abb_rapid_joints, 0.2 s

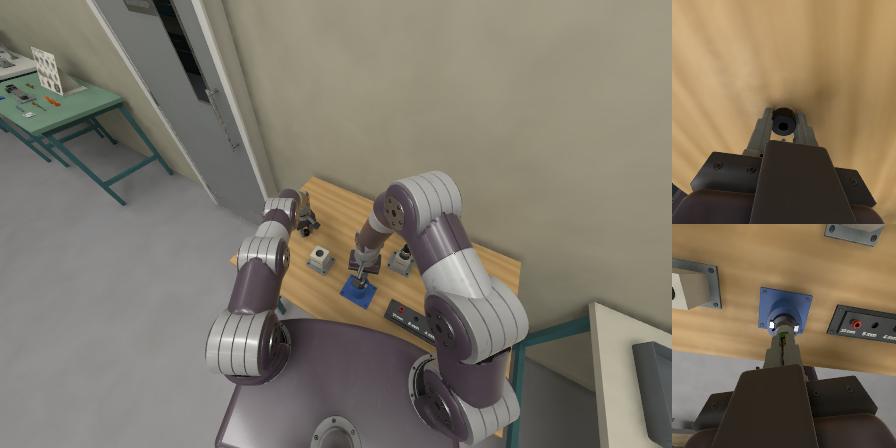R joints -31 32 24 108 -1 16 32, 357 -8 153, 0 0 -100, 0 -100 0, 7. L joints 9 86 6 43 0 46 36, 587 272 15, -1 0 -100, 71 -70 0, 32. Torso joints 860. Base. Camera 16 16 878, 59 12 -80, 19 -98 0
T_ROB_R: MoveAbsJ [-31.4,32.1,24.0,107.5,-0.7,16.1,32.1], vmax, fine, tool0;
T_ROB_R: g_MoveTo 6.8;
T_ROB_L: MoveAbsJ [8.9,85.9,5.9,42.6,0.0,46.0,36.4], vmax, fine, tool0;
T_ROB_L: g_MoveTo 32.3;
Set_torso [859.7];
Set_base [0.0,0.0,0.0];

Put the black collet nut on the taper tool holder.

T_ROB_R: MoveAbsJ [-31.6,32.3,24.1,107.5,-0.8,15.9,32.4], vmax, fine, tool0;
T_ROB_R: g_MoveTo 27.2;
T_ROB_L: MoveAbsJ [8.9,85.9,5.9,42.7,0.0,45.9,36.4], vmax, fine, tool0;
T_ROB_L: g_MoveTo 22.5;
Set_base [0.0,-0.1,0.0];
